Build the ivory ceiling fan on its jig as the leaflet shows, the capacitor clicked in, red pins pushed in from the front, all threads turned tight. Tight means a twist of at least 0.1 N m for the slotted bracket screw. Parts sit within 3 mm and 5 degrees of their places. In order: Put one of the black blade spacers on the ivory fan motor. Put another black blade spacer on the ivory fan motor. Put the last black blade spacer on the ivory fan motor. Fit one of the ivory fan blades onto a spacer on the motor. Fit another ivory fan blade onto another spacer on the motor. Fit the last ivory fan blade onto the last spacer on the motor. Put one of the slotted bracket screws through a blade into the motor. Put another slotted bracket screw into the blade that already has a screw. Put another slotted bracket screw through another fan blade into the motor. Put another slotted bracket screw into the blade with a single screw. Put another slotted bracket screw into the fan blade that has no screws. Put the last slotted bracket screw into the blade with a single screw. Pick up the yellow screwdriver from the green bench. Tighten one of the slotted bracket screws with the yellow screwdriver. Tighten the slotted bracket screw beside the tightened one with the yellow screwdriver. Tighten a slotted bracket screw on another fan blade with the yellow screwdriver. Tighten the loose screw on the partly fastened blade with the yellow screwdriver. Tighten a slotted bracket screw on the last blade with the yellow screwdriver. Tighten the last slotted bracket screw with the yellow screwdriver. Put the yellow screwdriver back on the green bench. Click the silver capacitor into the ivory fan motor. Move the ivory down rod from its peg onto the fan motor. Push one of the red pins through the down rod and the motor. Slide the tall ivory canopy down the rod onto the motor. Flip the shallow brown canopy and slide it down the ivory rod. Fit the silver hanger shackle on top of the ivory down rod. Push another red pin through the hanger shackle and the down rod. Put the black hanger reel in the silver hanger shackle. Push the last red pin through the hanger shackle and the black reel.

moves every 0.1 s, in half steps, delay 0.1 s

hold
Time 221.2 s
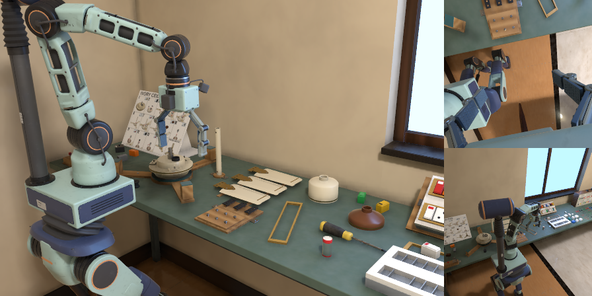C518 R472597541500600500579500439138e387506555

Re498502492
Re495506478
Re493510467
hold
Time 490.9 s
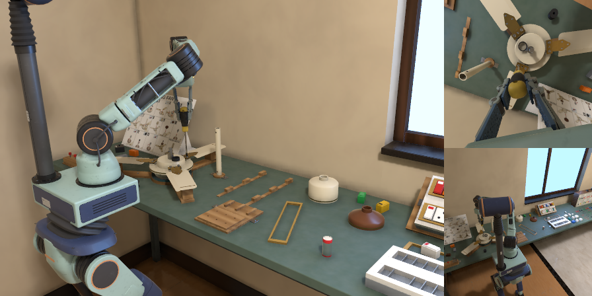C518 R459609692501600498400501508031e471544606

R500500500500548500500
R502500501500594500500e484478499
R503500499500610500500
R503500499500610500500
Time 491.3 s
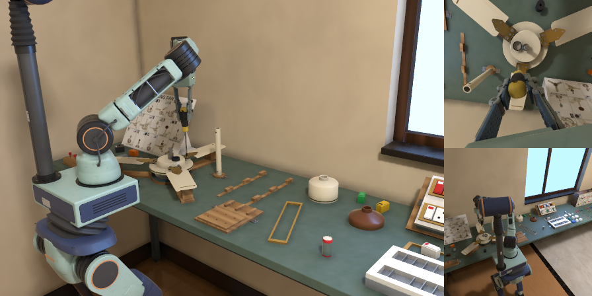C518 R459609692500600498414501551031e468540606

R501500498501610498500e479472496
R500500500499610497500
R501500498500612500500
R501500498501612498500
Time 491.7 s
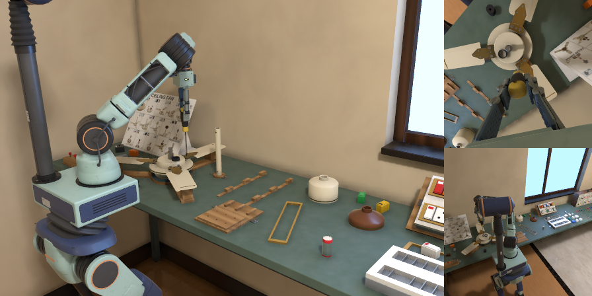C518 R459609692498600499482501598031e462534605

R499500497499610497500e472470496
R498500499499610497500
R498500499500610500500
R498500499500612500500
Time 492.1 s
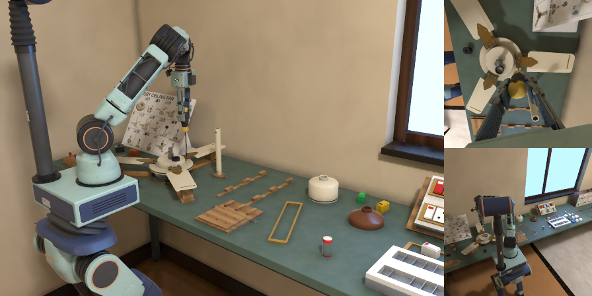C518 R459609692498600501561501579031e456527604

R498500499498610499500e466476501
R498500499498610499500
R498500499500612500500
R497500501500610500500
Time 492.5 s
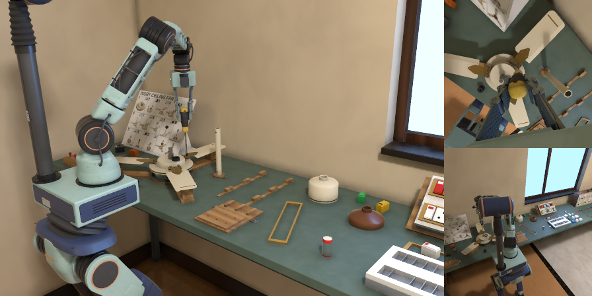C518 R459608691499600502600501506031e447521604

R497500501498610499500e468484508
R497500501500612500500
R499500502500612500500
R499500502500610500500
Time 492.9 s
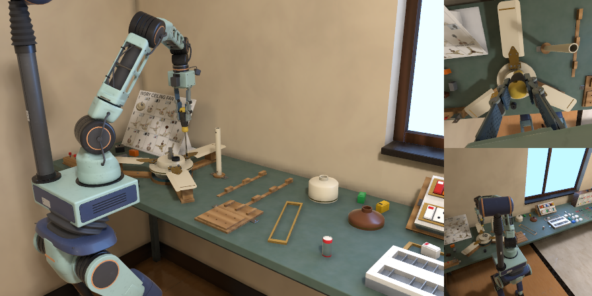C518 R459608692501600503570502429031e440518606

R499500502500610500500
R499500502500610500500e480496509
R499500502500610500500
R501500503500610500500
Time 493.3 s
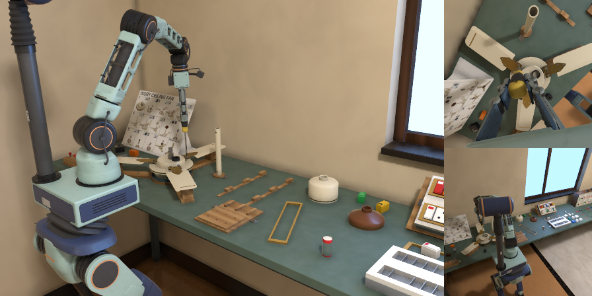C518 R458609692502600501494501400031e435517609

R501500503501610498500
R501500503501610498500
R502500501501612498500e489500510
R502500501501612498500
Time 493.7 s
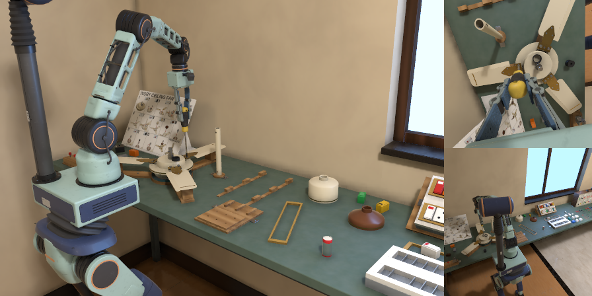C518 R458609693503600499429501430031e431516612

R504500501503612499500
R503500499501604498500
R502500501501564498500
R500500500501522498500
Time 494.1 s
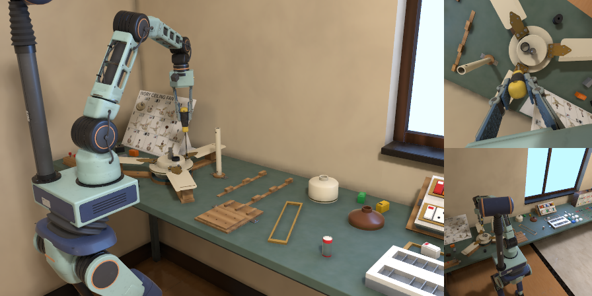C518 R459609693501600498400501506031e429516614

hold
hold
R502496501
R502490501500492500500
